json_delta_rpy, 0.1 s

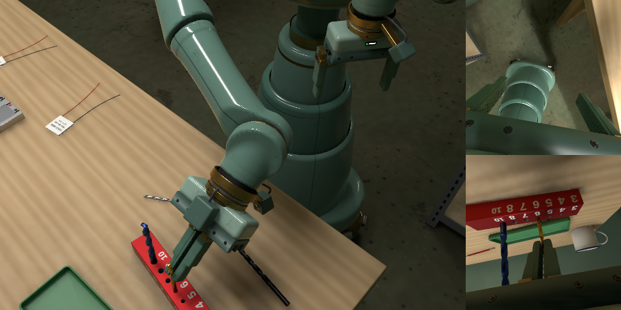R 605 -383 907, 44 -62 -65, 81 58 -1, 4. L 344 -53 966, 0 0 -100, 0 -100 0, 110. Camera 905 -357 1502, -63 11 -77, 17 99 0

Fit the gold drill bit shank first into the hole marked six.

{"right": {"grip": 0.00}}
